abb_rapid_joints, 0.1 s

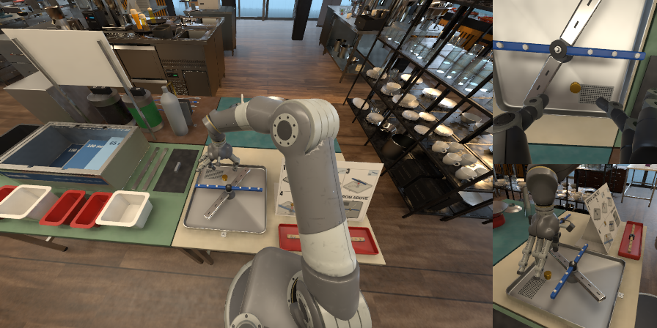R joints -30 40 25 88 -36 65 -63, 473 449 120, 0 1 -100, -25 97 1, 87, tips 0 -60 176, 30 123 159, 0 50 178, -30 125 157. Torso joints 711. Base. Camera 13 180 789, 60 19 -78, 30 -95 0
MoveAbsJ [-29.9,39.8,24.7,88.3,-36.0,65.3,-62.5], vmax, fine, tool0;
g_MoveTo 86.6;
Set_thumb [0.0,-60.0,176.2];
Set_index [30.3,122.9,158.7];
Set_middle [0.0,49.9,178.1];
Set_ring [-30.3,124.8,156.9];
Set_torso [711.2];
Set_base [0.0,0.0,0.0];

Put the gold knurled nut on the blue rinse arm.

MoveAbsJ [-29.8,43.4,25.2,87.4,-38.0,62.9,-67.9], vmax, fine, tool0;
g_MoveTo 77.6;
Set_thumb [0.0,-55.4,176.2];
Set_index [30.3,124.9,157.2];
Set_middle [0.0,48.4,178.1];
Set_ring [-30.3,124.2,157.1];
Set_base [0.1,0.0,0.0];
